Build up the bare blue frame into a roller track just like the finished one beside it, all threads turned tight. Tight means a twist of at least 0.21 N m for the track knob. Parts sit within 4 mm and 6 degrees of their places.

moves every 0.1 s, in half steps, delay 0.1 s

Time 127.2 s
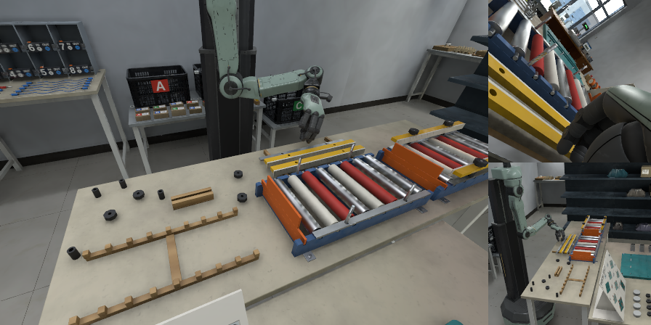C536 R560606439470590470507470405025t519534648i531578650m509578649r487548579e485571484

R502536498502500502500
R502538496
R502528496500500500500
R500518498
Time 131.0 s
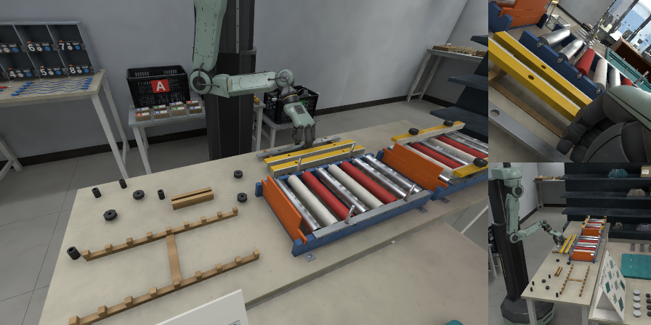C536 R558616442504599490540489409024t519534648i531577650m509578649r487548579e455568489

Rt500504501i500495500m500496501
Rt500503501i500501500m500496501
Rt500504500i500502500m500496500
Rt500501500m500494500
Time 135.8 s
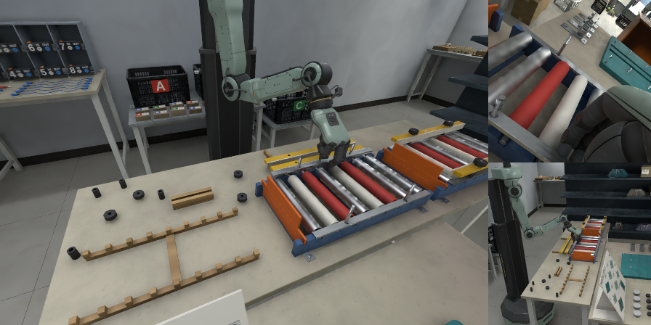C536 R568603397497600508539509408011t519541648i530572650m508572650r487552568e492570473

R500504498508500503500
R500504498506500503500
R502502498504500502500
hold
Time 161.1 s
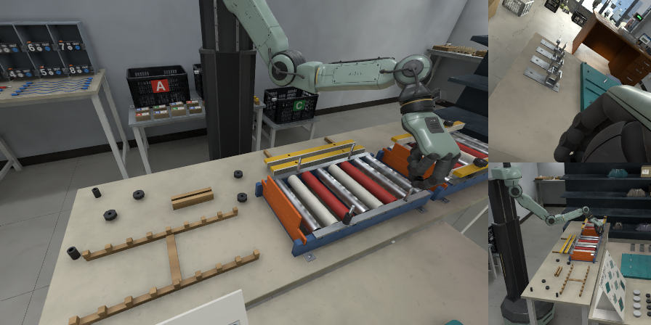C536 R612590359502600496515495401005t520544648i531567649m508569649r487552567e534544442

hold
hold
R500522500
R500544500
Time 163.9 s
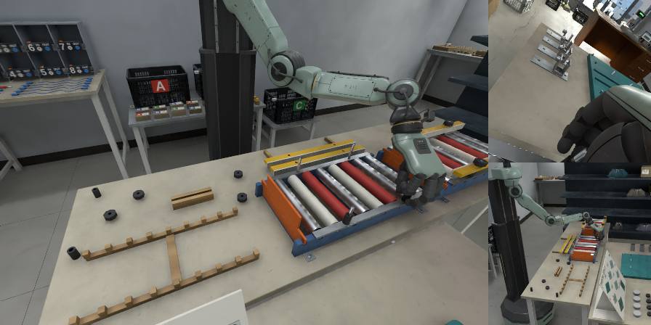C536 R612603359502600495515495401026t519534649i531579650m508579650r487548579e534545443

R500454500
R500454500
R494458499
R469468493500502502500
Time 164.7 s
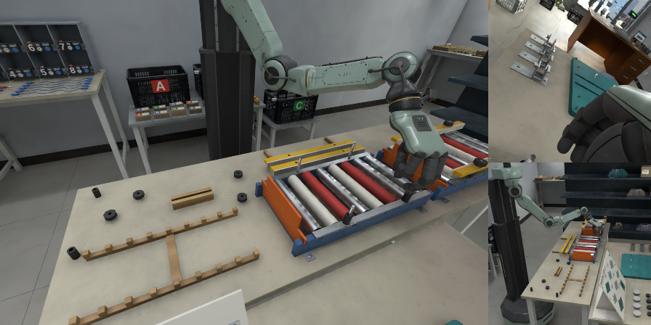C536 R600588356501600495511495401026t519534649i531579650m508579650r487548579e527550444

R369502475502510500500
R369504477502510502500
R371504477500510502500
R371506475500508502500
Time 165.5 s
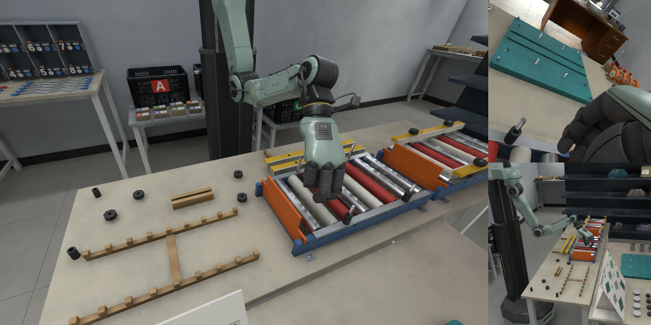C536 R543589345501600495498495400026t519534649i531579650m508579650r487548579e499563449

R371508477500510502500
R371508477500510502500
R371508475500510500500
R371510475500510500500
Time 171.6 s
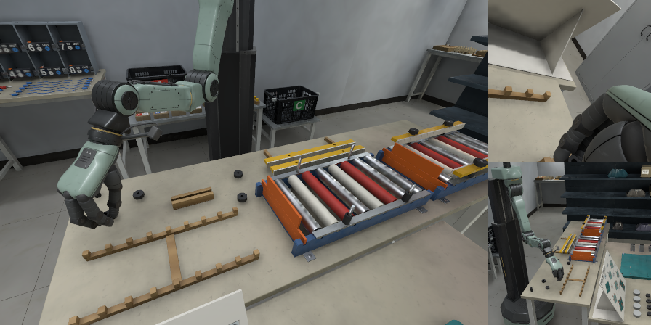C536 R428599332498600495467495406006t519543648i530565650m508571649r487551568e463561442

R616482555502494498500
R616482555502492500500
R618482555502492498500
R618484553502494498500
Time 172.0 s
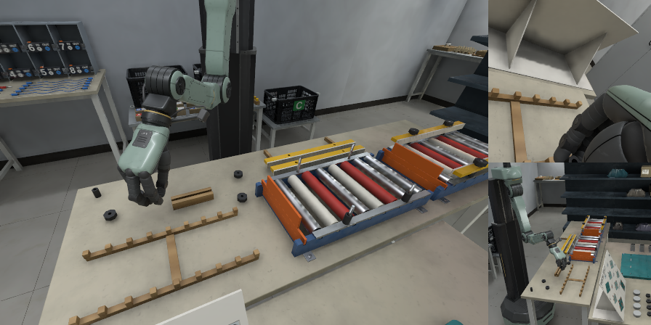C536 R453594344498600495472495404006t519543648i530565649m508570649r487552567e473567456

R618484553502494498500
R618484553502492498500i499494498
R618484553502492498500
R618486553502492500500
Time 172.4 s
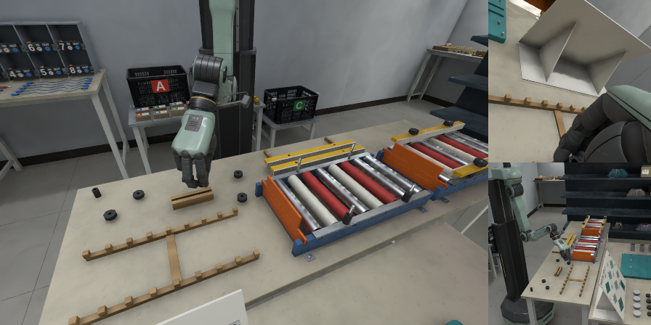C536 R478591356498600495476495403006t519543648i531565650m508570649r487552568e479570467

R618486555502494500500
R618486555502494498500
R618488555502492498500
R618490553502492498500
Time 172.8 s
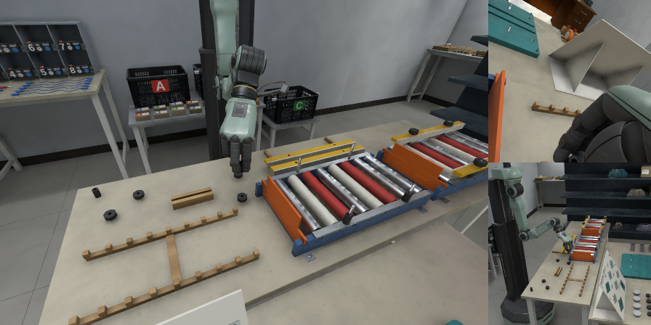C536 R504587368498600495481495402005t519543648i531565650m508570649r487552568e482571474

R618492553502492498500
R618492553502492498500
R612494551502494498500
R599500544502494498500
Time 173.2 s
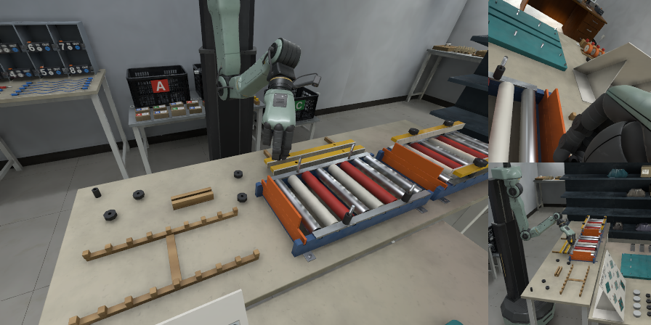C536 R529585380499600495486495401005t519543648i531565650m508570649r487552568e485571475

R576508533
R551514523502496500500
R525510512
Rt500510498i499496499
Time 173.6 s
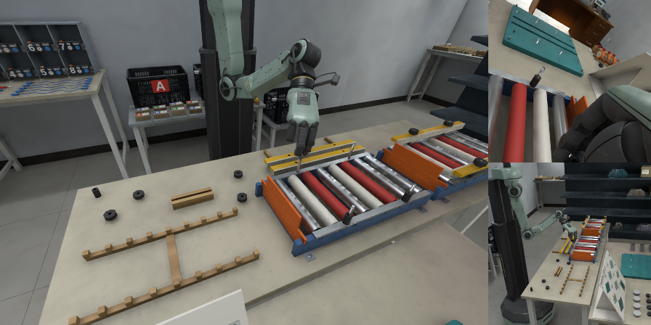C536 R543587387499600496489495401005t519543648i531565650m508570649r487552568e489570474

Rt500508498m500494498
Ri499497499m500495498
hold
R504504500502500500500
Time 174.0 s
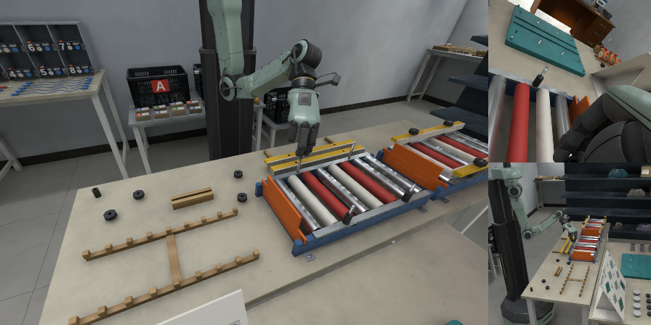C536 R543587387499600496489496401006t519543649i531565650m508570650r487552568e489570474

R506508501504502500500
R504510502
R502512500502500502500
R500512500
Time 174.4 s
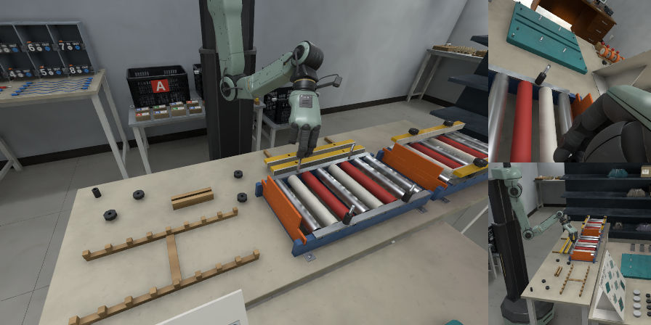C536 R544589387499600498488498401006t519543649i531565650m508570650r487552568e490570474

R500510500
hold
hold
hold
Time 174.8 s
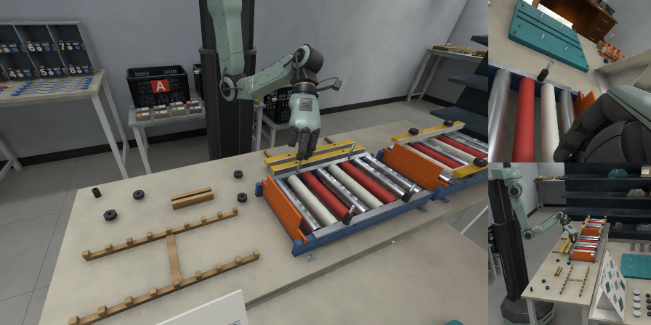C536 R544591387498600498488498401006t519543649i531565650m508570650r487552568e490570474

R500522500
R500544500
R498550500
R498544500
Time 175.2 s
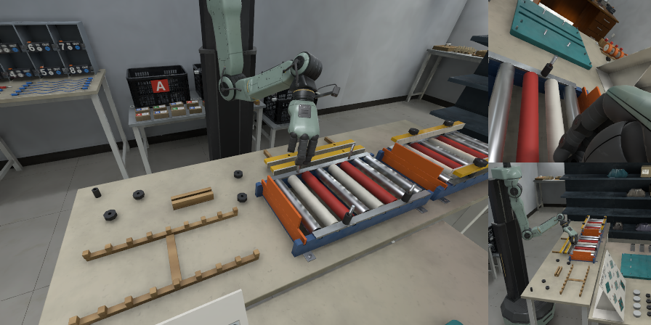C536 R544597387498600498488498401006t519543649i531565650m508570649r487552568e488571475

R500534502
R500524500
R500512500
hold
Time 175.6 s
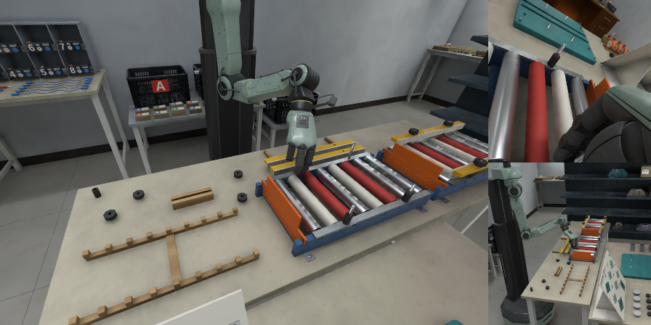C536 R544603387498600498488498401006t519543649i531565650m508570649r487552568e486571477

hold
Rt499506498i500498499m500496498
Rt500502500i500499500m500499500
Rt500499500i500501500m500501500
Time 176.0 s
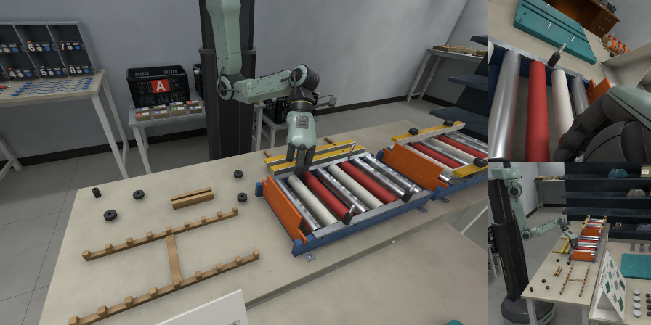C536 R544604387498600498488498401007t519542649i531565650m508571649r487552568e486571477

hold
Rt500499500i500501500m500501500
Ri500501500m500501500
Rt500497500i500504500m500503500
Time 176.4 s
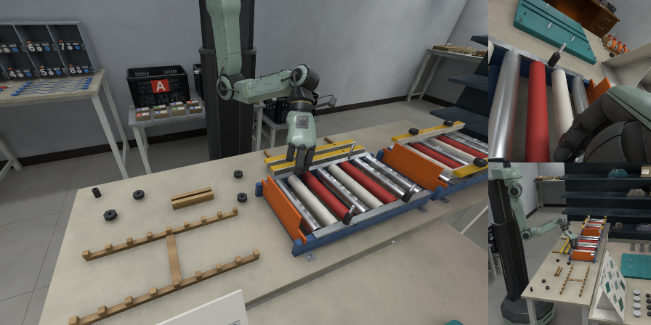C536 R544604387498600498488498401010t519541649i531566650m508572650r487552568e486571477

Rt501494500i500511500m500508500r500498503
Rt501493500i500512500m500509500r500497507
Rm500505500r500497508
Rm500501500r500498508
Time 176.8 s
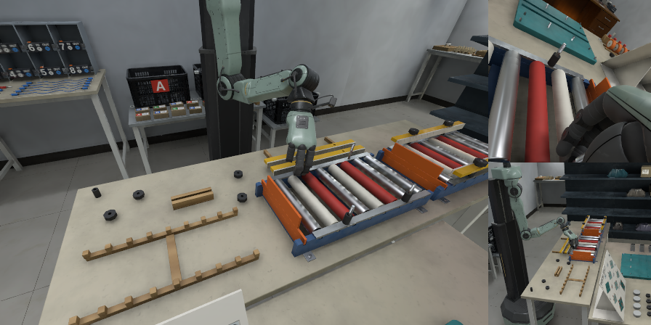C536 R544604387498600498488498401025t519535649i531577650m508580650r487550572e486571477

Rm500498500
R500498500r500500503
R500486500r500500502
R500472500
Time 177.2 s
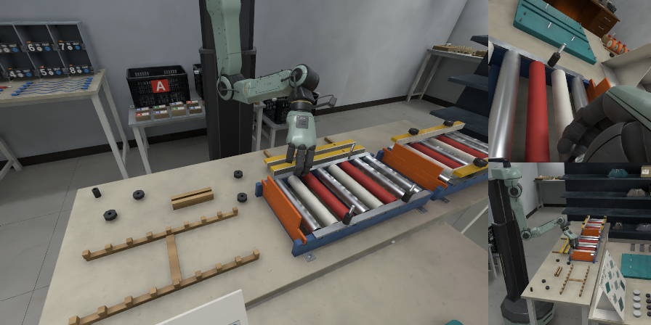C536 R544603387498600498488498401027t519533649i531579650m508579650r487548579e486571477

R500462500
R500456500
R500452498
R496456498500500500500
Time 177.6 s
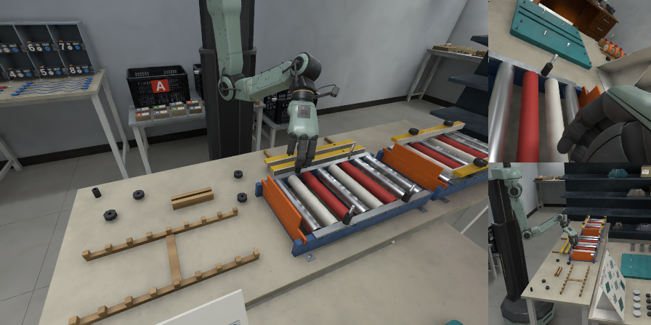C536 R544594387498600498488498401027t519533649i531579650m508579650r487548580e488571476

R470470497
R437484492
R402500488
R378508486
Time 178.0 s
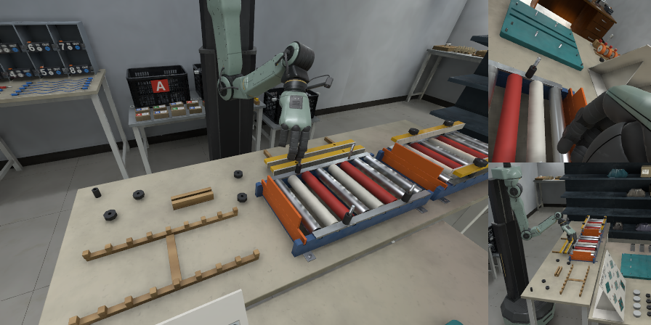C536 R535589386499600498489498401027t519533649i531579650m508579650r487548580e487571476

R376512486498500500500
R382514488
R388514489
R392510489
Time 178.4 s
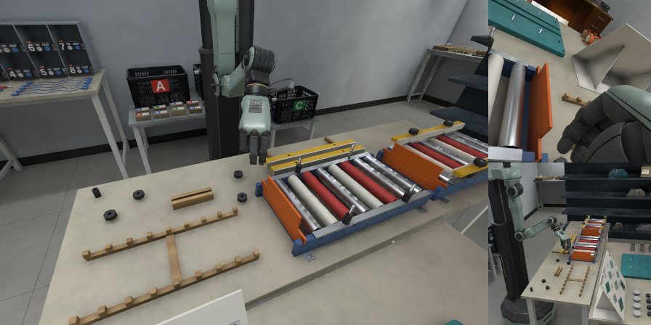C536 R508592383499600498489498401027t519533649i531579650m508579650r487548580e479571486

R394510486
R394510486
R396512488
R396512488
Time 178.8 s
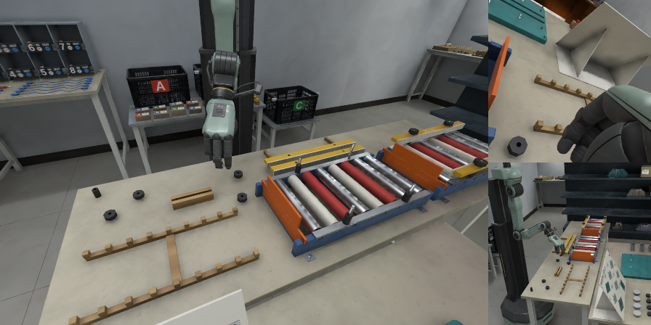C536 R485594380500600498489498401027t519533649i531579650m508579650r487548580e479571490

R394510486
R392510487
R386512485498500502500
R382512486
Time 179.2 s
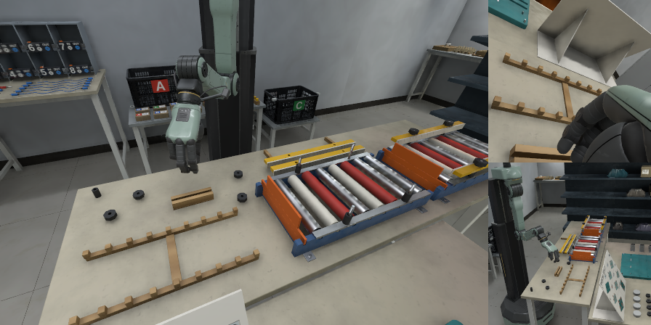C536 R461596377500600497489497401027t519533649i531579650m508579650r487548580e480571487

R376514484
R372516485
R368516485
R368516485498502500500
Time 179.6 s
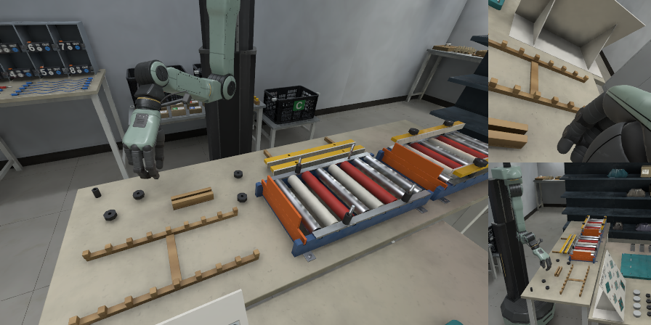C536 R434600373500600497489497401027t519533649i531579650m508579650r487548580e475571477

R370518485
R372520485
R380524486
R394524486
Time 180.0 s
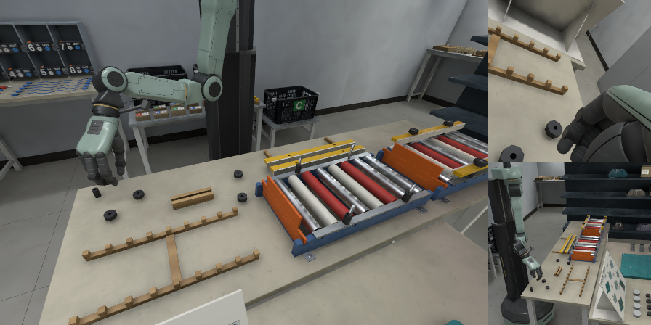C536 R405604370500600496489496401027t519533649i531579650m508579650r487548580e462568466

R423524490
R453522495
R481514496
R496504498
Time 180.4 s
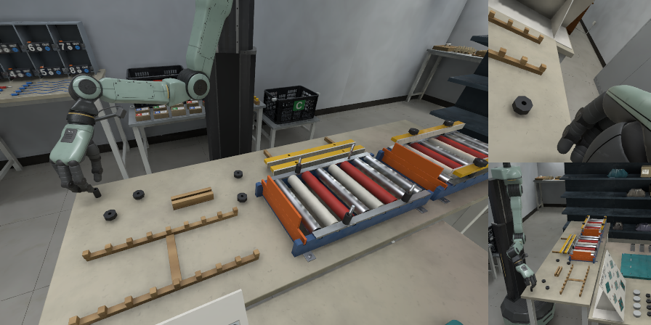C536 R390609368500600496489496401027t519533649i531579650m508579650r487548580e452564459

hold
hold
hold
R502510500
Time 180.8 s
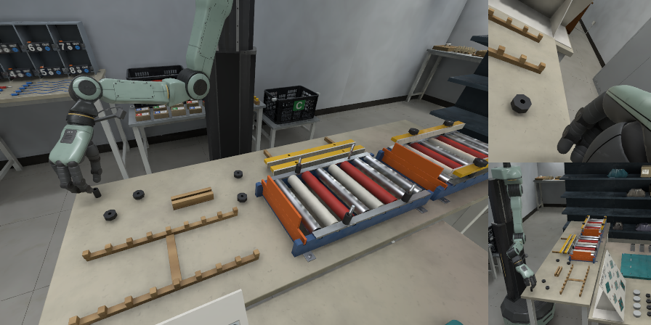C536 R390609368499600496489496401027t519533649i531579650m508579650r487548580e451564459

R504522502
R504530502
R502532500
R500528500
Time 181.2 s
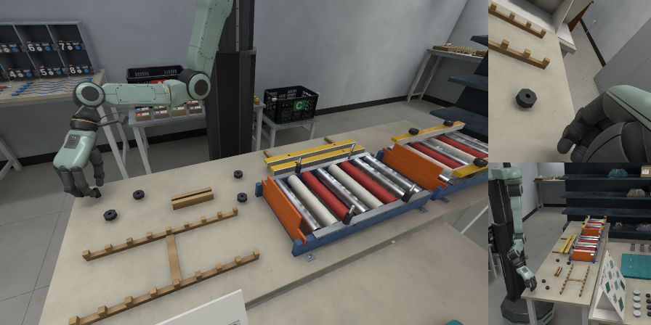C536 R390614368500600496488496401027t519533649i531579650m508579650r487548580e452564459

R500518500
hold
hold
R500500500
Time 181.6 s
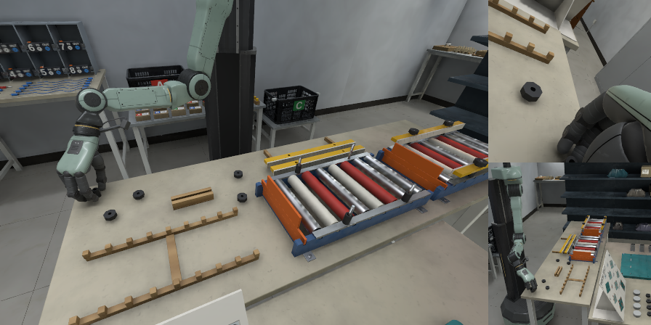C536 R390617368500600496489496401027t519533649i531579650m508579650r487548580e452564460

hold
hold
hold
Rt500505500i500496500m500497500
Rt500507500i500495500m500495500
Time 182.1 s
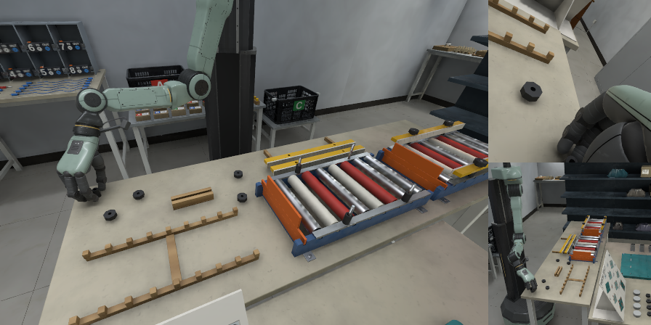C536 R390618368499600496489496401027t519533649i531579650m508579650r487548580e452565460

Ri500495500
Rt500506499i500495500m500495500
Rt500506499i500495500m500495500
Ri500495500m500495500
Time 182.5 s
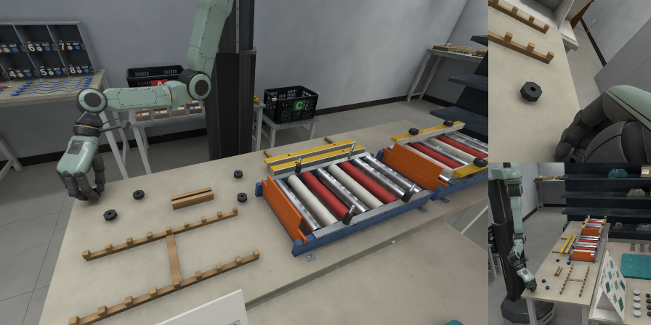C536 R390618368499600496489496401013t520541649i531573650m508573650r487548580e452565460

Rt500504500i500494500m500495500
Rt500499500i500499500m500499500
Rt500505499i499498499m500498499r500500499
R500500500t501510496i499497498m500496497r500500496
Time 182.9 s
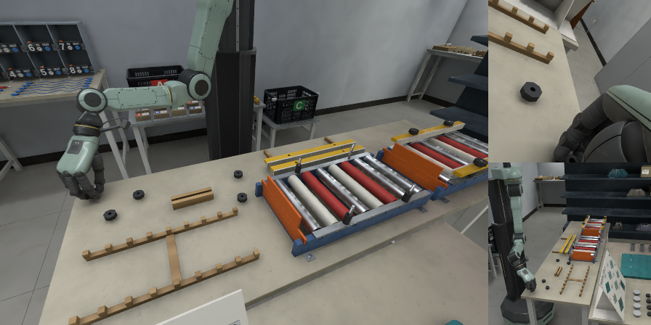C536 R390617368499600496489496401009t520542649i531569651m508570650r487548580e452565460

Rt501513496i499495498m500495497
Rr500500496
R500496500i499493498m500494498r500500497
R500490500r500500497
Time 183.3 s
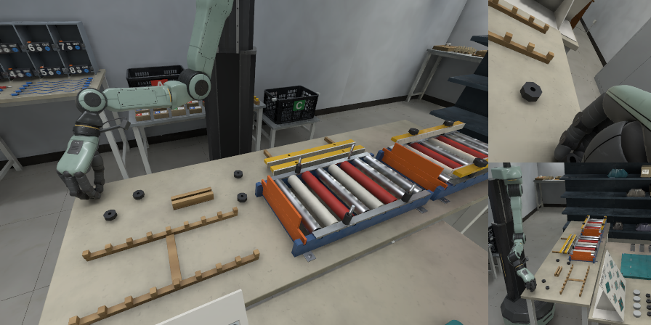C536 R390617368499600496489496401006t520544648i531569650m508570649r487548575e452565460

R500482500r500500497
R500478500t500512496r500501497
R514474503
R539468506500498500500r500501497
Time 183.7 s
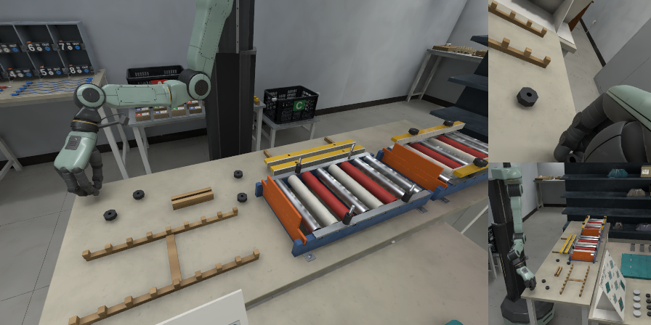C536 R390613368499600496488496401006t520544648i531569650m508569650r487549571e452564459

R572468513500496500500
R602470518500496500500
R621474522502496498500r500501498
R627476522502494498500
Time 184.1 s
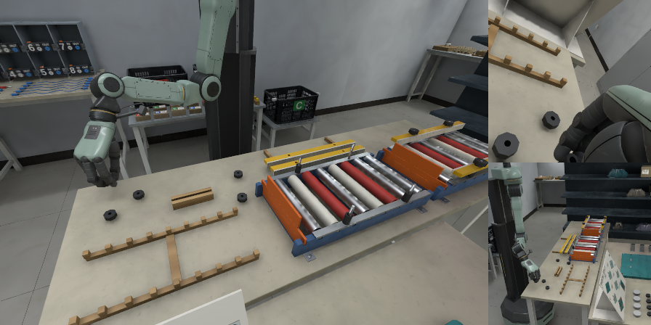C536 R408606372499600496491496401006t520544648i531569650m508569650r487550569e461568465

R627478522
R627482522500494498500t501511496r499502500
R627482522502494498500
R627482524502494498500
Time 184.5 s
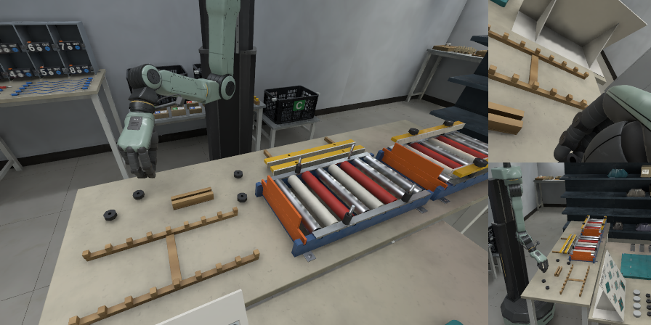C536 R435602376499600496494496400006t520544648i531569650m508569650r486551567e475571477

R625482524502494498500
R623484522
R619484520500496498500
R610484519500494498500
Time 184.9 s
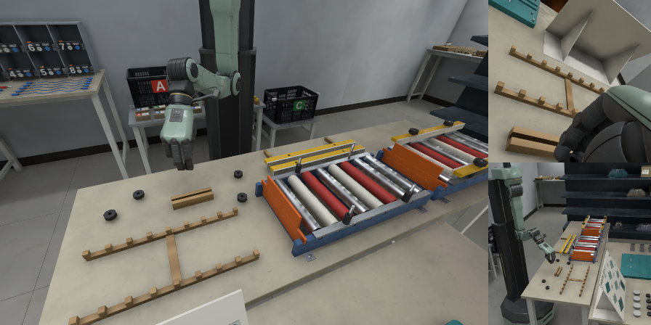C536 R462598382499600497497497400006t520544648i531569650m508569650r486552568e481571490

R606486518500494498500
R602488518502496498500
R602486518502496498500
R600488518500496498500
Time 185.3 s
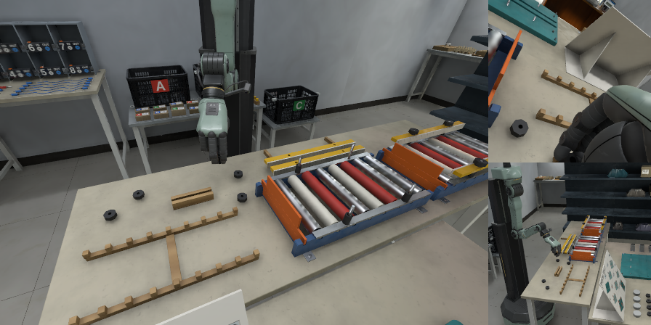C536 R485594386499600497501497400006t520544648i531569650m508569650r486552568e480571497

R598488518500494498500
R596488519
R598488518500496498500
R598490518500496498500
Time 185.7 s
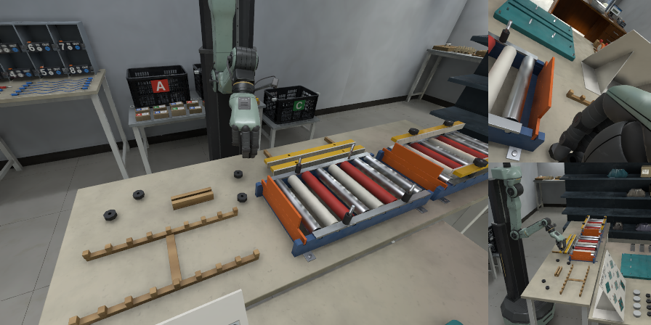C536 R507592390499600497503497400006t520544648i531569650m508569650r486552568e476571496

R602490520502496498500
R606488520502494498500
R609488521500494498500
R617488523500494498500
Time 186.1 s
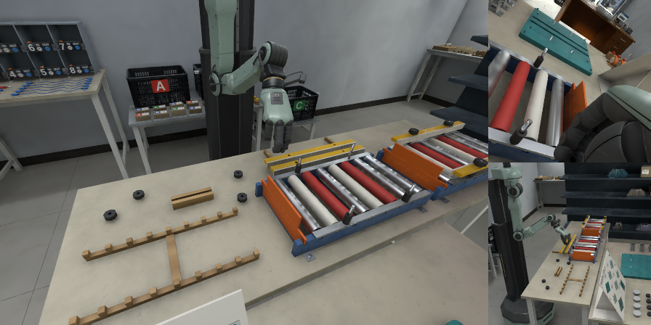C536 R530589395499600496507496400006t520544648i531569650m508569650r486552568e476571489

R623488524
R625488524502496498500
R625490526500494498500
R625492524500494500500
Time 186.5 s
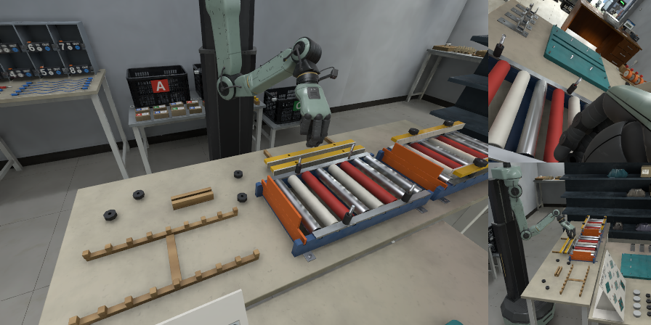C536 R557587400500600496510496401006t520544648i531569650m508569650r486552568e486571479

R623494524500494500500
R615496523500494498500
R600500520
R572506513502496498500
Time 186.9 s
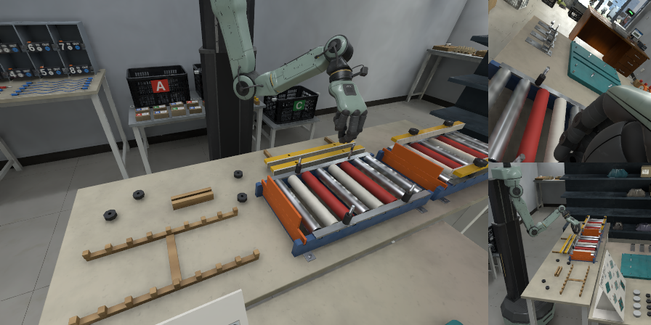C536 R583586405500600495513495401006t520544648i531569650m508569650r486552568e503568472

R545510508
R518506502
R504500500
hold
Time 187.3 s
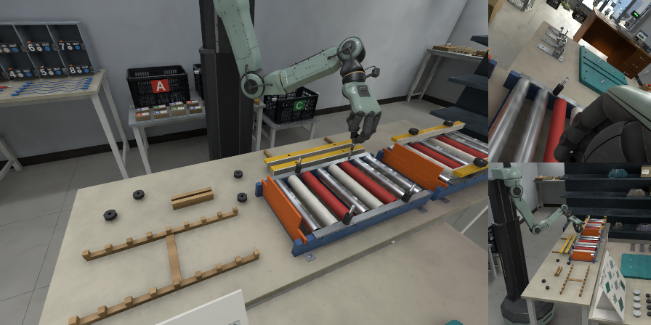C536 R591587407500600496515496401006t520544648i531569650m508569650r486552568e510565471

hold
R498506504496500498500
R497512506492500497500
R496514504
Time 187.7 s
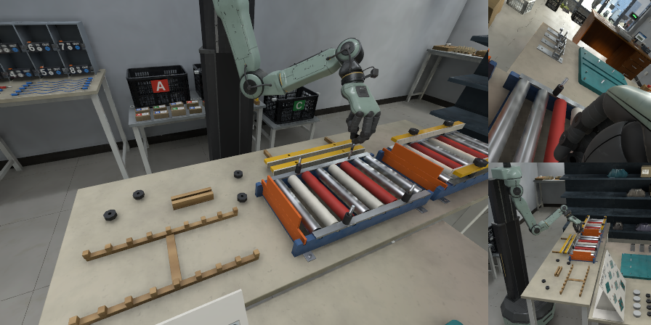C536 R591588407501600494515494401006t520544648i531569650m508569650r486552568e510566471

R498512502
R500510500498502500500
R502510500t501509497i499495498
R500506500500500500500t501507498i499496499m499495498
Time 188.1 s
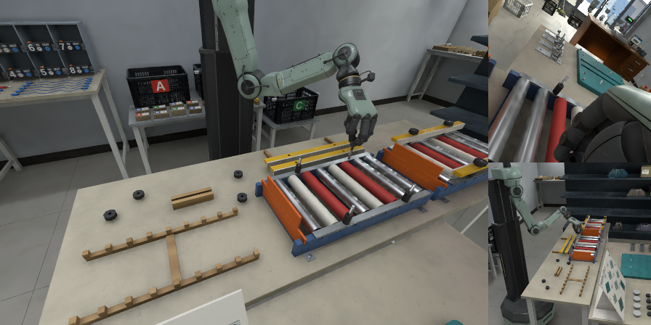C536 R591590408502600491514491401006t520544648i531569650m508569650r486552568e507567473

hold
Rt500508498
R500500500m500496498
R500504500
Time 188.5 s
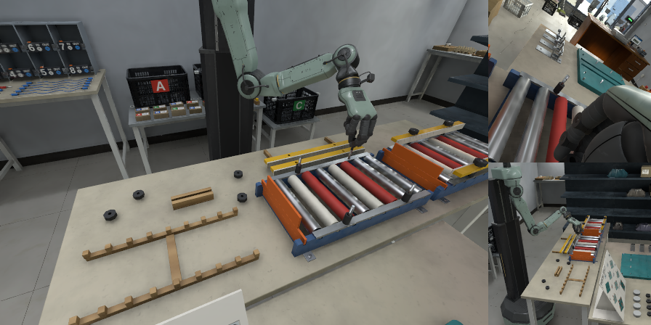C536 R591591408502600492514491401006t520544648i531569650m508569650r486552568e507567473

R500522500
R500542500
R500548500
R500544500
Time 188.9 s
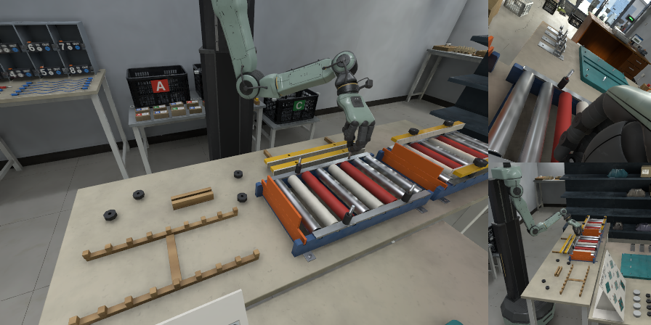C536 R591597408501600492514492401006t520544648i531569650m508569649r486552568e506567473

R498534500
R498524500
R500512500
hold
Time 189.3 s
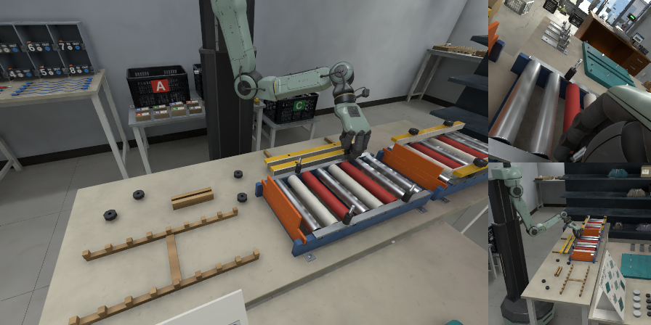C536 R591604408502600492514492401006t520544648i531569650m508569649r486552568e504568474

hold
Rt500507498m500497499
Rt500502500i500499500m500499500
Rt500499500i500501500m500501500
hold
